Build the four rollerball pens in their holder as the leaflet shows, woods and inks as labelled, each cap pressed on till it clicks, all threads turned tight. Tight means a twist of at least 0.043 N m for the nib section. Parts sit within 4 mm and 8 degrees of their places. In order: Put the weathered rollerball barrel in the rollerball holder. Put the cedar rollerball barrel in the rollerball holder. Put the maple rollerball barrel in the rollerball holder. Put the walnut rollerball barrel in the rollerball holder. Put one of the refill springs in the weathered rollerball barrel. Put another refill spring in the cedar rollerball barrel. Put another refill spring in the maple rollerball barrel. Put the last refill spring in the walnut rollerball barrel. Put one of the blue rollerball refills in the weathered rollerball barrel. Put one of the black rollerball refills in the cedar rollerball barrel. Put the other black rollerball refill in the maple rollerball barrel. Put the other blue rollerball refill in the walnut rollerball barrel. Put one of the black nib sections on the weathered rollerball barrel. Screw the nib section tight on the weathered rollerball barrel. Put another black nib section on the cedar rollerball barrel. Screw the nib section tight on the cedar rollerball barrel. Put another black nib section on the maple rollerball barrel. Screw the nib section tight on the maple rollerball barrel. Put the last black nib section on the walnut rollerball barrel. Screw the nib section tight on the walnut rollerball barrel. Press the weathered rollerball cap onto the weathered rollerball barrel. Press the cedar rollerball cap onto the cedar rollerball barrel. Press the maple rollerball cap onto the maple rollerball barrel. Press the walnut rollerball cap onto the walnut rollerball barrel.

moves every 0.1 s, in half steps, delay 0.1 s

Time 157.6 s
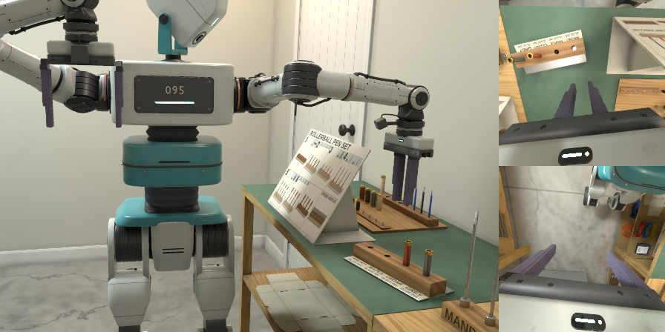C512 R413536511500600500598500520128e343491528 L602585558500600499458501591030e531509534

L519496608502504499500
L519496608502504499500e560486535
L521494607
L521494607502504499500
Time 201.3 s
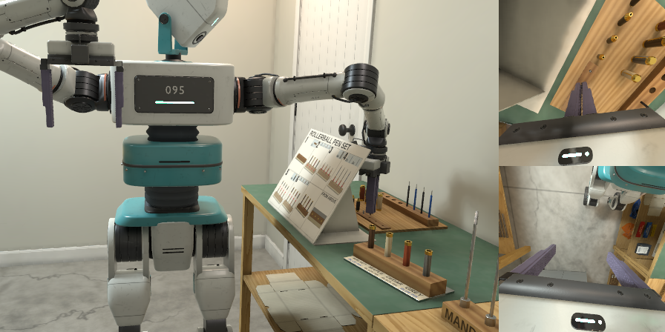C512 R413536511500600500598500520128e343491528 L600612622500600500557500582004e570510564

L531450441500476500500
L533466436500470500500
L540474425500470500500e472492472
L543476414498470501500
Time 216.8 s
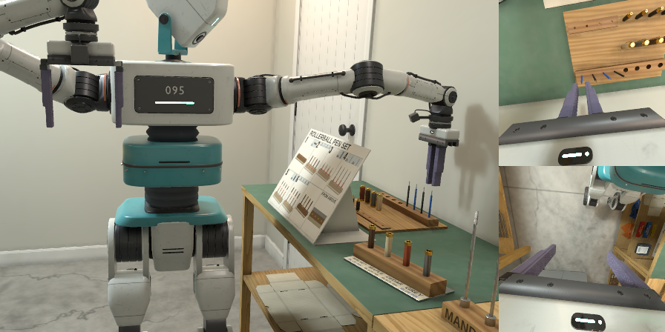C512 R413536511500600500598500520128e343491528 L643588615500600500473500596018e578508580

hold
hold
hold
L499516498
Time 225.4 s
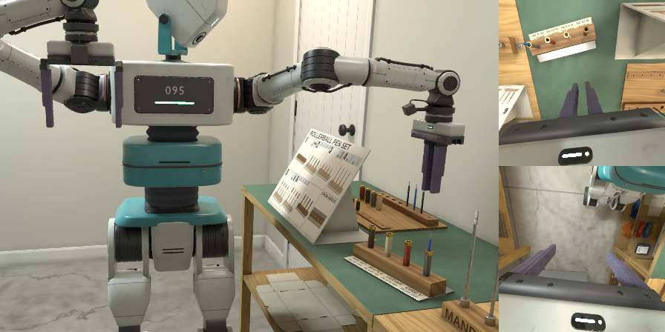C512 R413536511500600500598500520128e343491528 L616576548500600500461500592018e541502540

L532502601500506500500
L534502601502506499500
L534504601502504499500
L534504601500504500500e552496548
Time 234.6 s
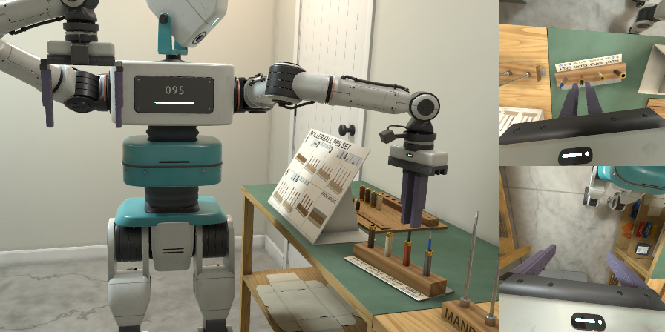C512 R413537511500600500598500520128e343491528 L594585516500600500454500589018e521511531

L523444568e510462511
L529466592501504502500e521470512
L534486601503508501500e530480513
L535498604502506499500e536488513
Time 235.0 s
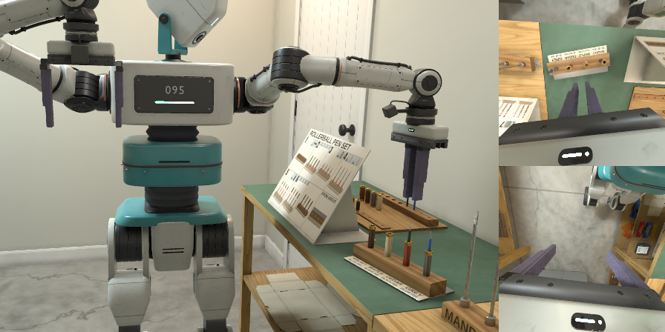C512 R413536511500600500598500520128e343491528 L599575532500600500456500590018e523502533

L535502604500506500500e541488516
L533502605500506500500e547488520
L534504607502504499500e553488525
L535504604502504499500
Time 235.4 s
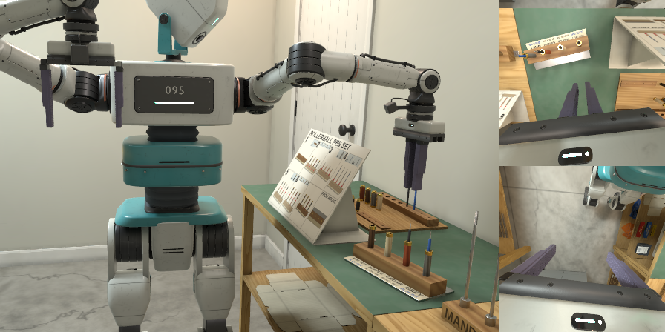C512 R413537511500600500598500520128e343491528 L606575552500600499459501591018e532499537

L535502604502506499500
L533502605
L533504605500504500500
L535504604500506500500e563492551
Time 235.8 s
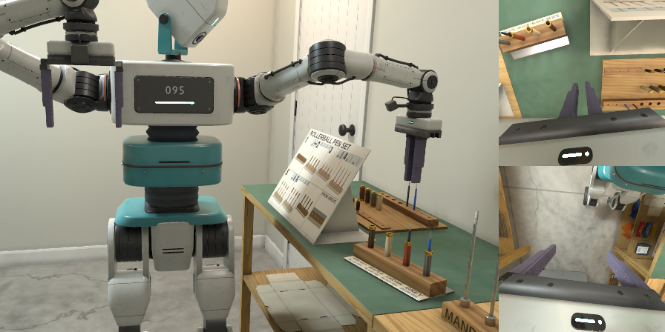C512 R413536511500600500598500520128e343491528 L614576578500600500463500593018e545498544

L535502604502506499500e563494555
L535502604502504499500e559498558
L535504604502504499500e559500564
L535504604501504497500
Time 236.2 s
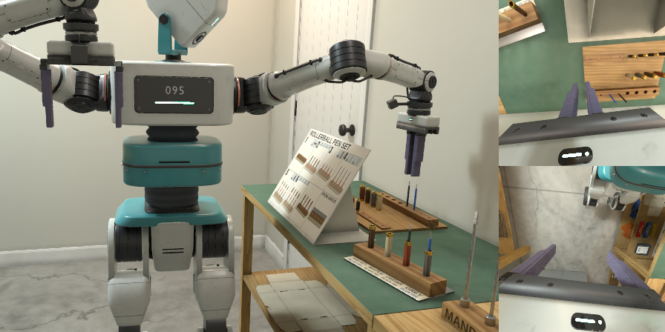C512 R413536511500600500598500520128e343491528 L621577598499600500466500594018e560497557

L535504604499506498500
L533504605500506500500
L533506605502506499500
L534514602501506497500
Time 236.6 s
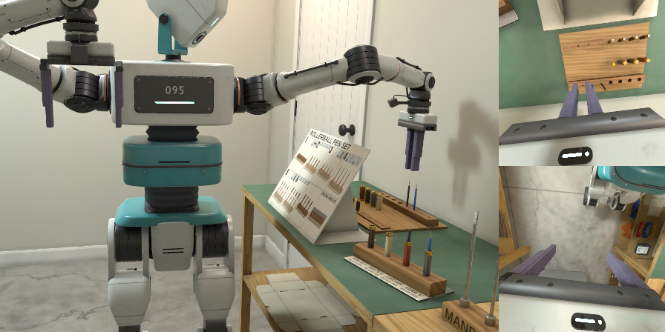C512 R413536511500600500598500520128e343491528 L629578625499600500471500596018e572499574

L532526595
L523536568499502498500e522520566
L515542539
L508534516
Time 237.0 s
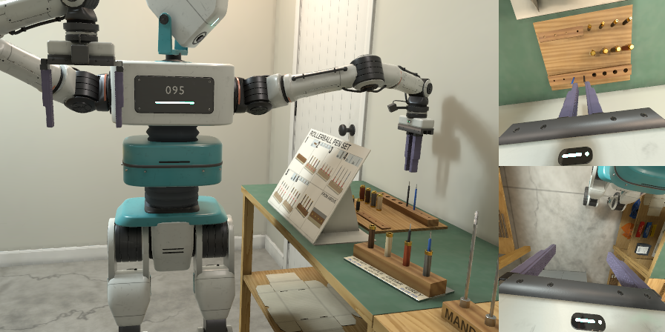C512 R413536511500600500598500520128e343491528 L635584642499600499474501596018e580504592

L503520503
L500510500502500499500
L500506500
hold
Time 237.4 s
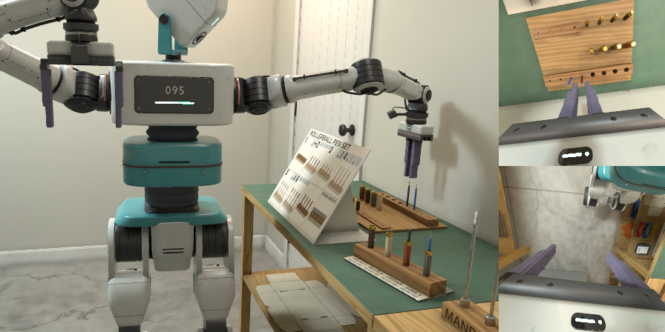C512 R413536511500600500598500520128e343491528 L635588644500600500474500597018e581506594

hold
hold
L497516499
L497532499
L500542500
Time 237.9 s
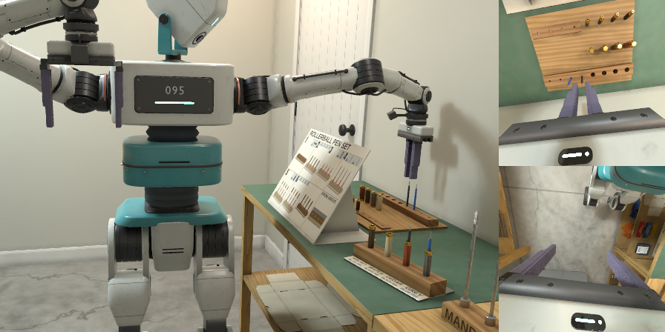C512 R413536511500600500598500520128e343491528 L635590643500600500474500597018e581507594

L500544500
L500538500
L500528500
L500514500
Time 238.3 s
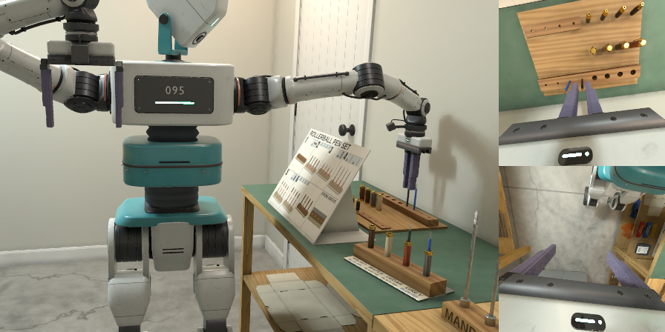C512 R413536511500600500598500520128e343491528 L635599643500600500474500597018e582510595

hold
L500500500
L500500500500500500482
hold
hold
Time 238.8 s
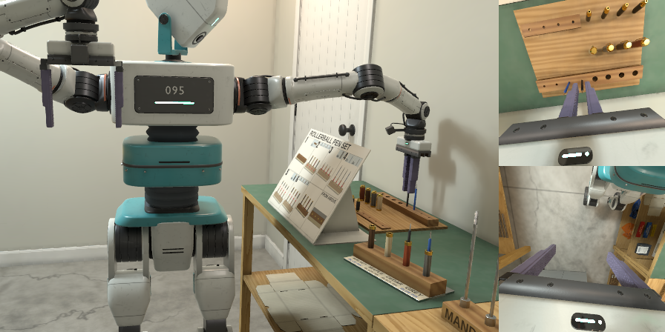C512 R413536511500600500598500520128e343491528 L635601643500600500474500596018e582510595

hold
hold
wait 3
L502488499
L502476499
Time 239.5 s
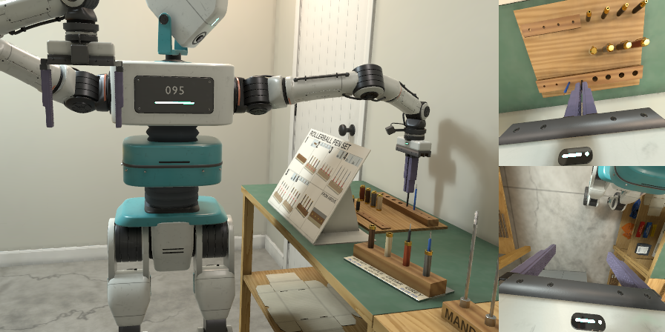C512 R413536511500600500598500520128e343491528 L635601643500600500474500596005e582510595

L500466500
L499456496
L491440478
L481428456e479458450
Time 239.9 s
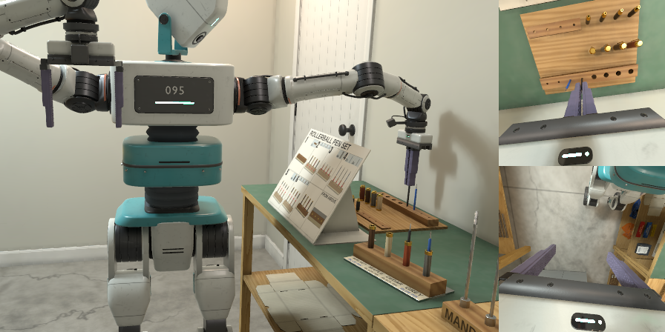C512 R413536511500600500598500520128e343491528 L635595643500600500474500596005e581508594

L471438432500498500500
L464458417501494502500
L459474408501494502500
L458484406499494503500
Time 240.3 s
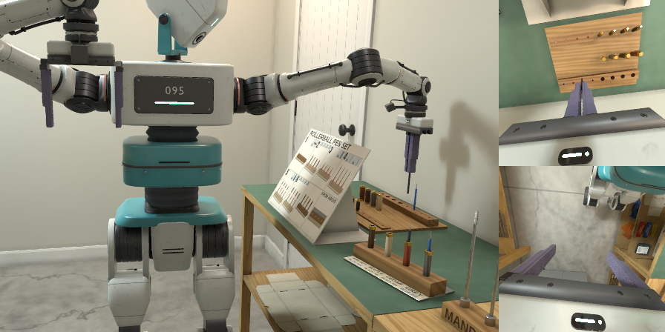C512 R413536511500600500598500520128e343491528 L629580629501600500472500596005e575500579

L458488405499494503500e448480427
L459490404499494503500e445484430
L459488404501494502500e441490431
L459488404501494502500e437492437
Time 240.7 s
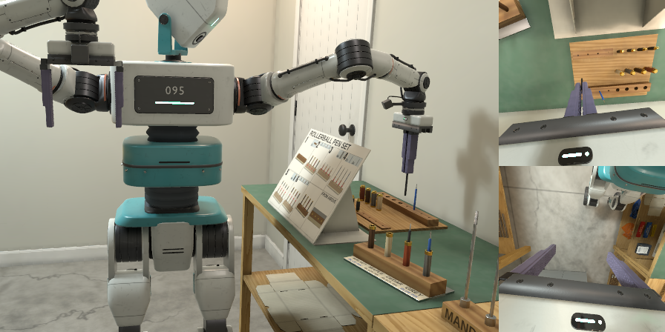C512 R413536511500600500598500520128e343491528 L621577611501600500468500595005e563495561

L459488404498494501500
L459488404498496501500
L459488404499496503500
L458490405499494503500
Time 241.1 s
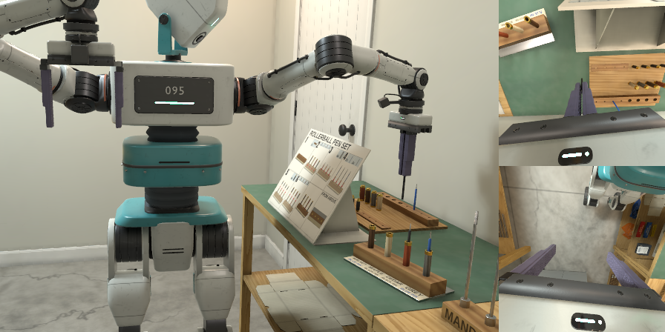C512 R413536511500600500598500520128e343491528 L611574587501600500464500593005e548494547

L459490404
L459488404500496500500e430500468
L460488406500494500500
L460488406498494501500
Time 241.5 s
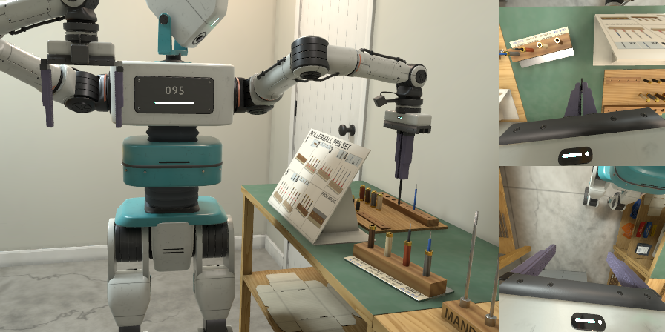C512 R413536511500600500598500520128e343491528 L602572566500600501460500592005e532496538

L459488404498494501500
L459490404498494501500
L459492404498494501500e452508489
L462498411501496502500e460506492
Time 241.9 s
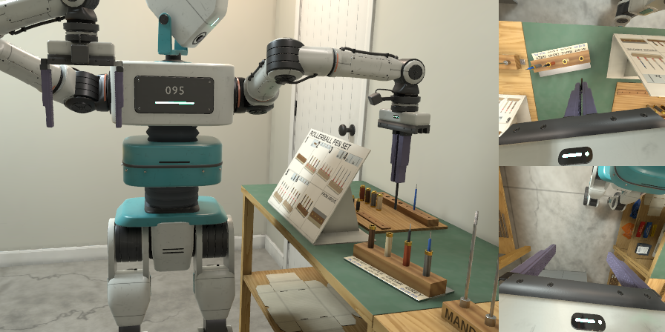C512 R413536511500600500598500520128e343491528 L594570547501600500456500590005e519498534

L472508434500498500500
L484518457
L493518479
L498514494
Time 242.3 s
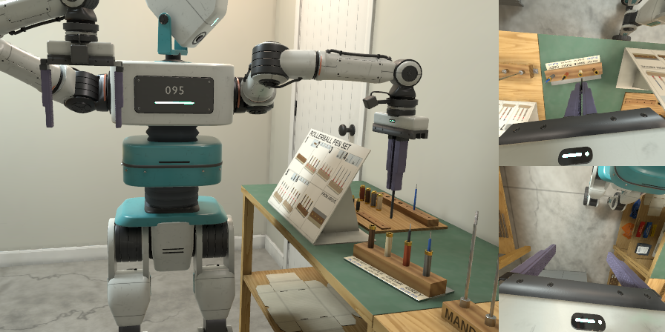C512 R413537511500600500598500520128e343491528 L587571529501600501453500589005e511501532

L501510502
L501506502
hold
hold
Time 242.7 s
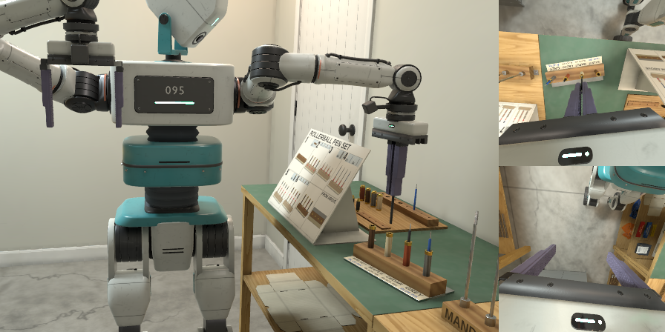C512 R413536511500600500598500520128e343491528 L587573529500600500454500589005e511502532

hold
L500516500
L500532500
L503534501
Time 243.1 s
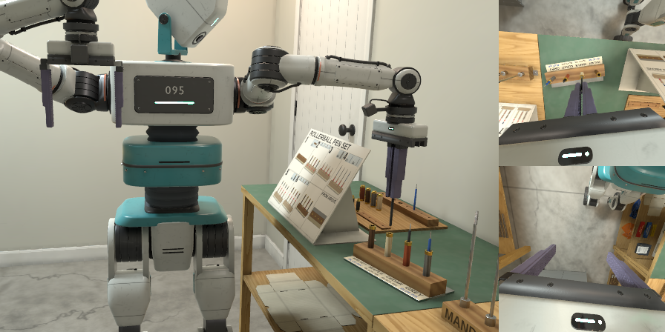C512 R413536511500600500598500520128e343491528 L587575529500600500454500589005e511503532

L503530501
L500536500
L500544500e503516497
L500550500
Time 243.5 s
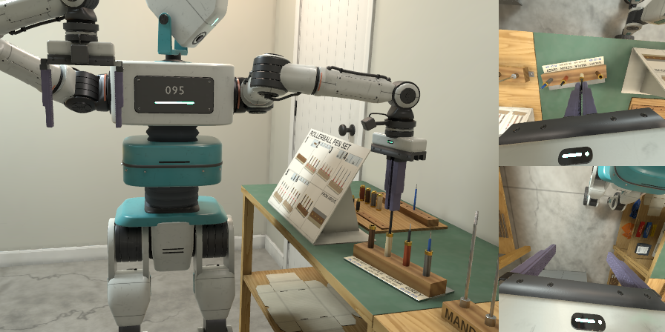C512 R413536511500600500598500520128e343491528 L587584529500600500454500589005e512507531

L500548500
L500544500
L500536500500500500513
L500520500
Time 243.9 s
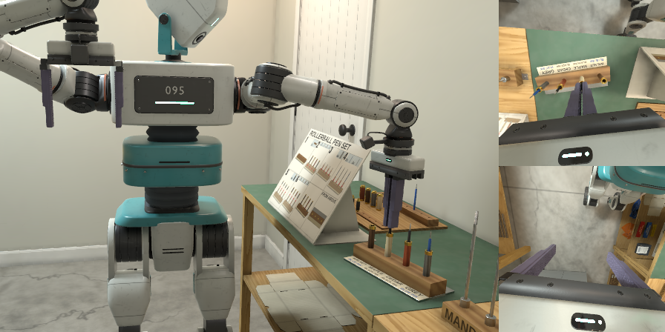C512 R413536511500600500598500520128e343491528 L587593529500600500454500589005e513511530

hold
hold
hold
hold
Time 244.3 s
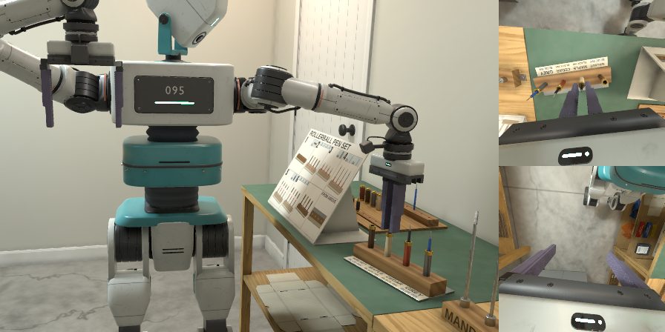C512 R413536511500600500598500520128e343491528 L587596529500600500454500589018e513513530

hold
L500482500
L500460500
L500438500e496464506
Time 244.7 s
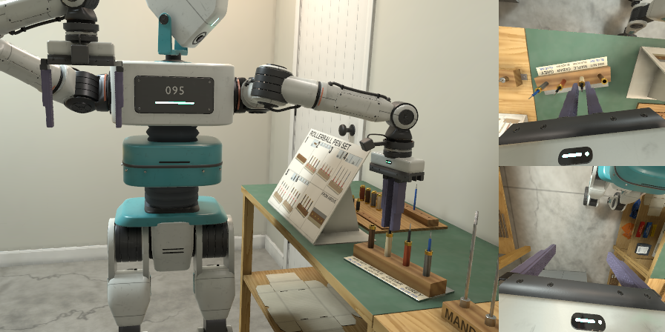C512 R413536511500600500598500520128e343491528 L587594529500600500454500589018e513512530

L502428506e501458508
L515430531
L531444561
L540466582501504502500
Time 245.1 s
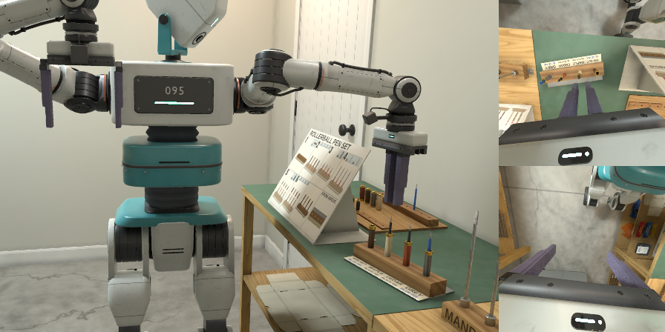C512 R413537511500600500598500520128e343491528 L588579532501600500454500589018e513504531

L545486590501508502500
L547498596500508500500e563482519
L547502596500506500500e565484523
L547504596500506500500e568490526
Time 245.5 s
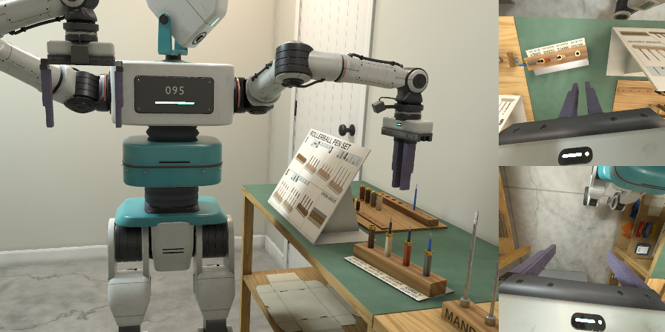C512 R413536511500600500598500520128e343491528 L599575554500600499458500591018e525500535

L547504596502506499500e569494530
L546504594502506499500e568494534
L547504596501506497500e570494540
L547504596501504497500
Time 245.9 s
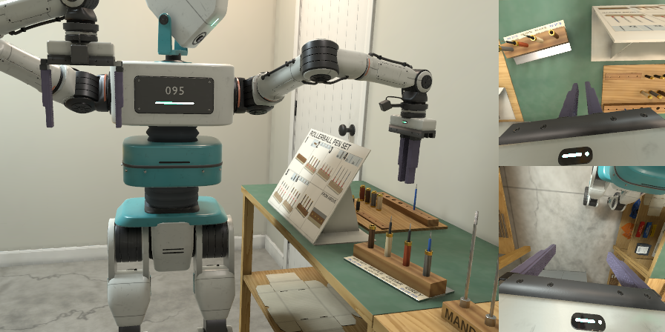C512 R413536511500600500598500520128e343491528 L609576575499600500462500593018e541497542

L546502594500504500500
L546502594500506500500
L547504596502506499500
L547504596501506497500
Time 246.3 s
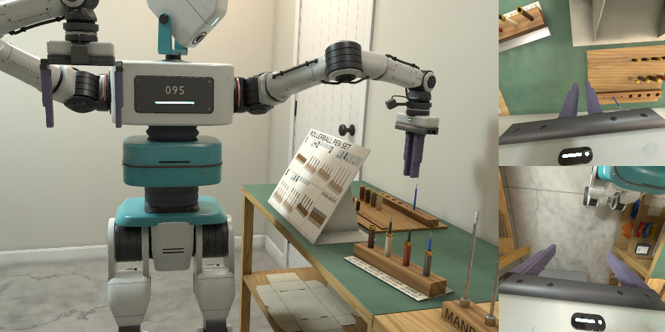C512 R413537511500600500598500520128e343491528 L620576596499600500466500594018e557497553

L546504594499506498500e558502573
L546506594499506498500e554504579
L547510596501508497500e553516582
L546518592502506499500e547522583
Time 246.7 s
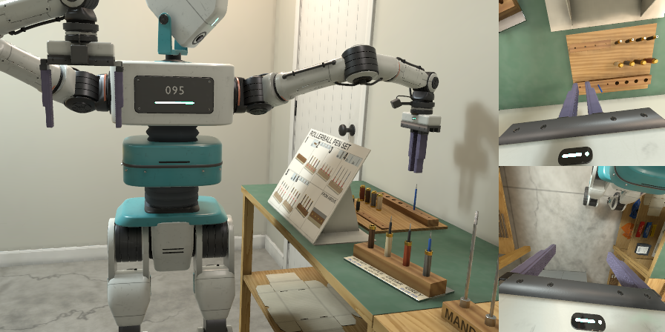C512 R413537511500600500598500520128e343491528 L629577615499600499470501595018e570499570

L543526585
L530536559501502497500
L516540530
L508530510
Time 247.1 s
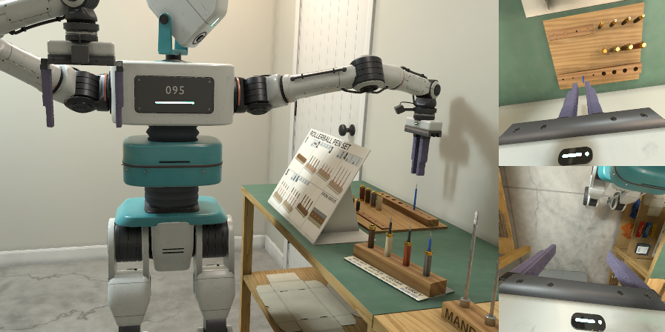C512 R413536511500600500598500520128e343491528 L637584633499600500474500597018e579505587

L503518501
L502510499
L499506498
hold
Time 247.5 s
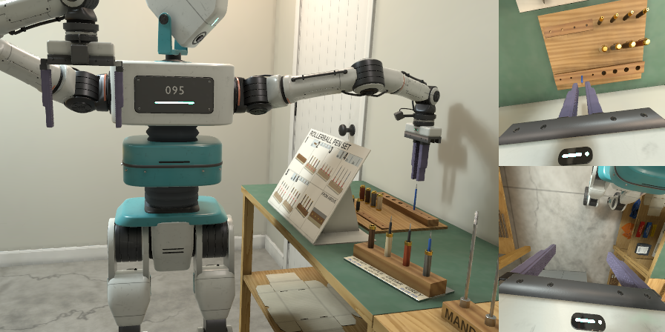C512 R413536511500600500598500520128e343491528 L638588634500600500474500597018e580507588

hold
hold
L500516500
L500534500
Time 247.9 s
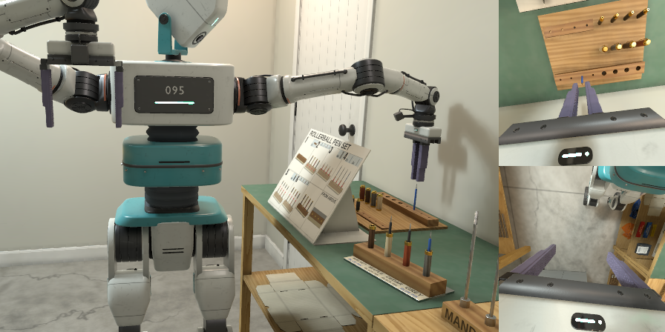C512 R413536511500600500598500520128e343491528 L638588634500600500474500597018e580507588

L500542500
L500542500
L500538500
L500530500
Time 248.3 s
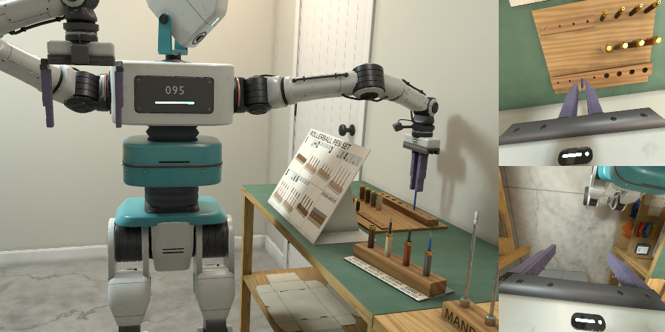C512 R413536511500600500598500520128e343491528 L638597634500600500474500596018e581510589

L500516500
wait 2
L500500500500500500482
L500500500
hold
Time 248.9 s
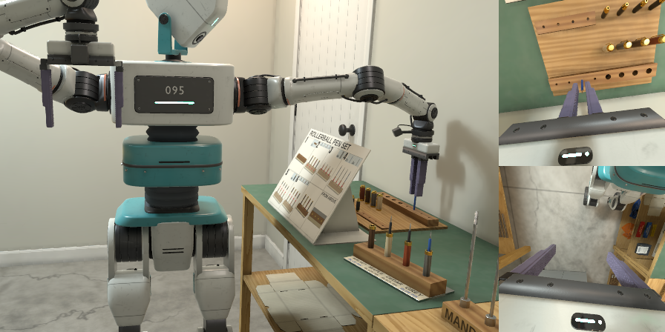C512 R413536511500600500598500520128e343491528 L638601634500600500474500597018e581512589

hold
hold
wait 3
L500488500
L500476500
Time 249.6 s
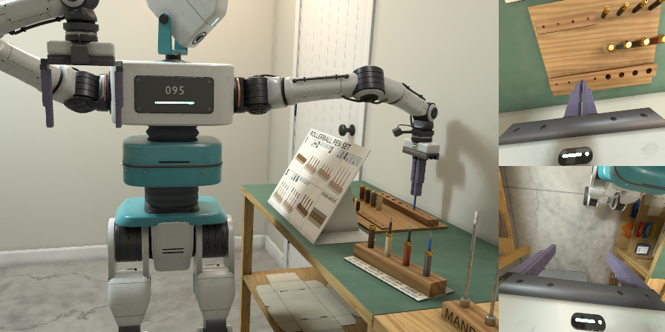C512 R413536511500600500598500520128e343491528 L638601634500600500474500596005e581512589

L500466500
L497456497e496480493
L487438479e484464472
L473426456
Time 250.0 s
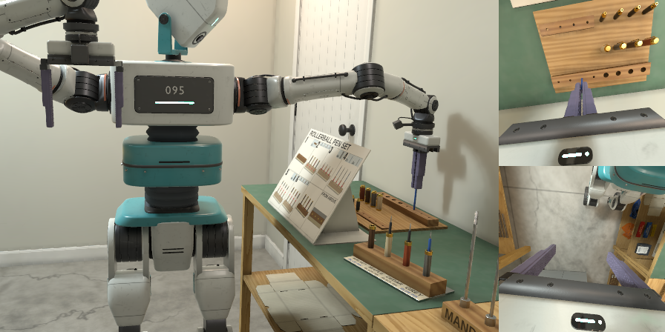C512 R413536511500600500598500520128e343491528 L638595634500600500474500596005e580509588

L459436434500496500500
L447456418501492502500
L443472411501492502500
L442482408499492503500
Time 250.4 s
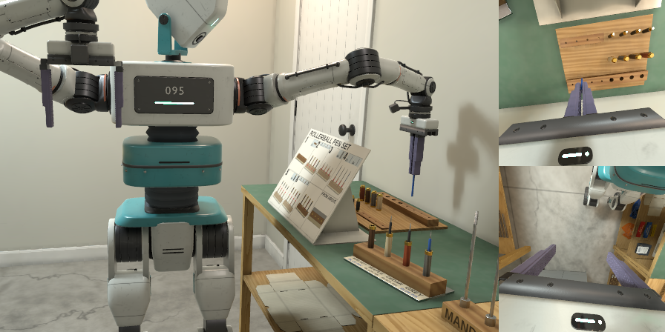C512 R413536511500600500598500520128e343491528 L629580620501600500471500596005e572500572

L439486406499494503500e435480425
L439488406499494504500e430482429
L439486406499494504500e427488434
L439488406501494502500e422496437
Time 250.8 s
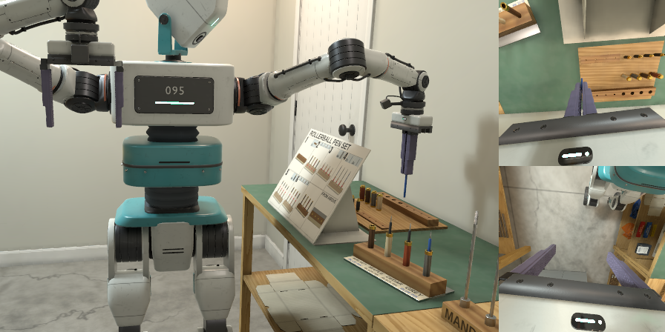C512 R413536511500600500598500520128e343491528 L618577602501600500467500594005e557495555

L442488408501494502500e418498443
L442486408499492503500
L440486408499492503500
L440486408498494501500
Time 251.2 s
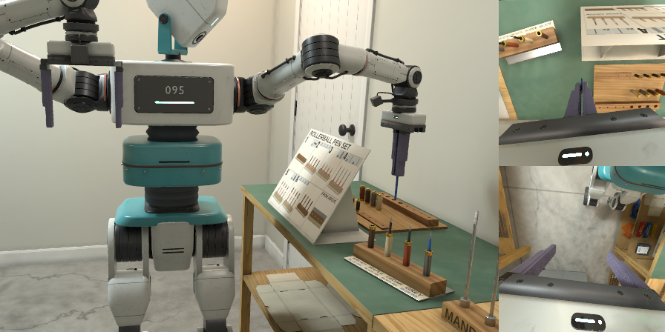C512 R413537511500600500598500520128e343491528 L603573579500600500461500592005e539495542

L442486408498494501500
L442488408501494502500e415504478
L442490408501492502500
L445492411498492501500
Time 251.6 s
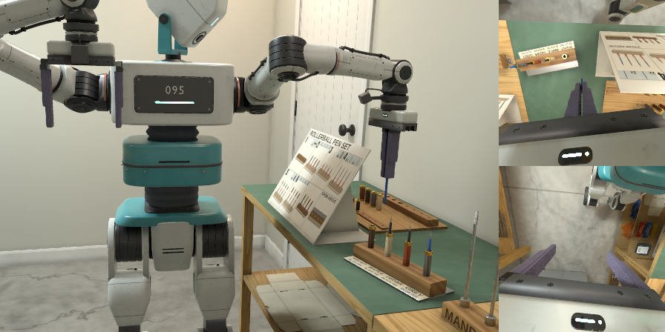C512 R413537511500600500598500520128e343491528 L590570559500600501457500590005e519496534

L455504429
L469516451
L485520475
L497516492
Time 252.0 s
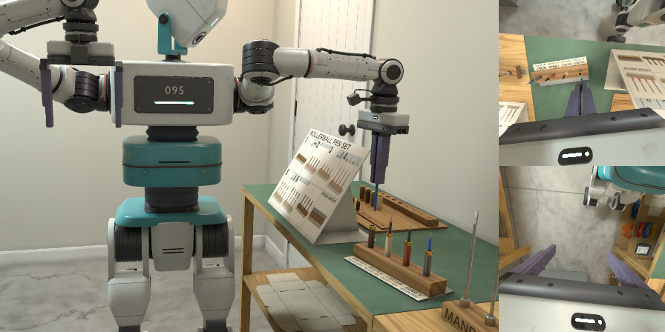C512 R413536511500600500598500520128e343491528 L580571543500600500453500588005e506500532

L500510500
L500506500
hold
hold
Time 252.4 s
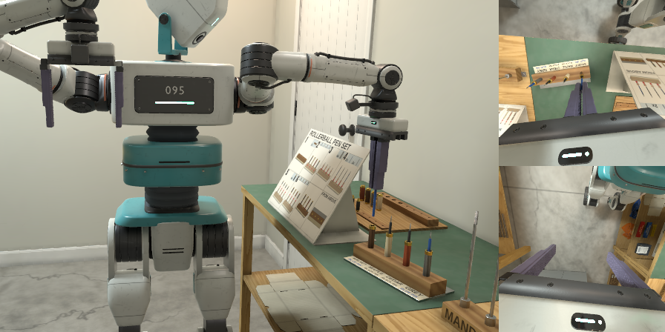C512 R413536511500600500598500520128e343491528 L580573542500600500453500588005e505501532

hold
L501516502
L500530500
L500534500
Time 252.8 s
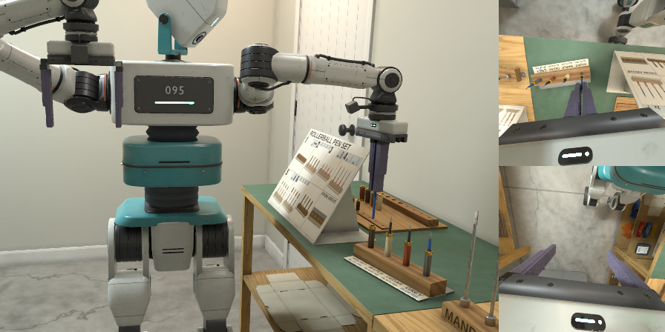C512 R413536511500600500598500520128e343491528 L580576542500600500454500589005e506502532

L502530499
L501536502e503512497
L500544500e503514497
L500550500
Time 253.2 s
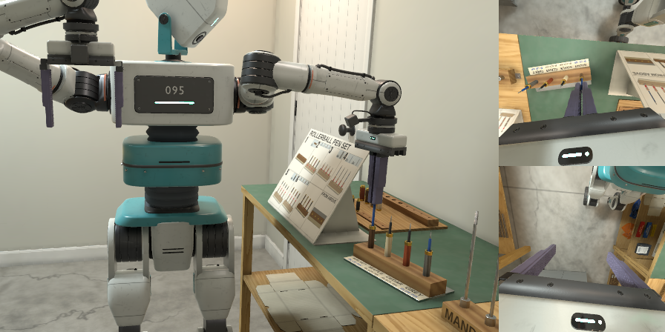C512 R413536511500600500598500520128e343491528 L580584542500600500453500588005e506505531

L500550500
L500544500
L500534500500500500513
L499520498
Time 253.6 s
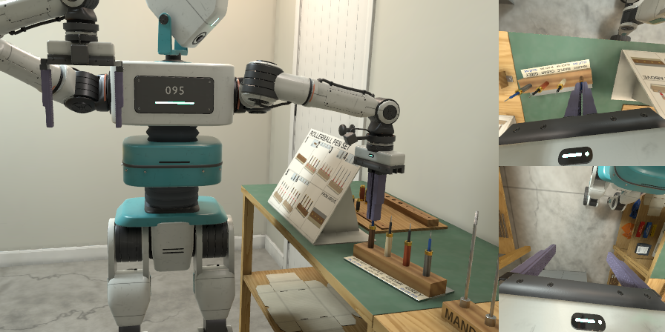C512 R413536511500600500598500520128e343491528 L580594542500600500453500589005e507510530

L500506500
hold
hold
hold
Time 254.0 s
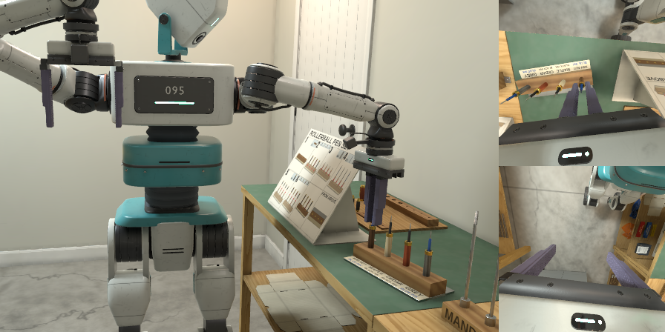C512 R413536511500600500598500520128e343491528 L580596542500600500454500589018e508512529

L500486500500496500500
L500470500500494500500
L500452500500492500500
L503442503500488500506
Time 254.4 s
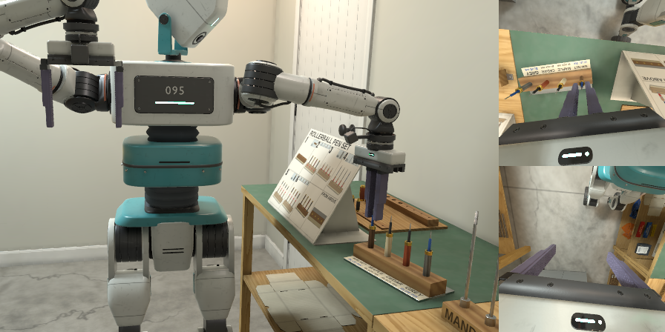C512 R413536511500600500598500520128e343491528 L580591542500600500451500587018e507510530

L523442524500486500500e522466508
L546452548500484500500e552468510
L561472564501478502500e573482511
L570492570500472500500e585494514
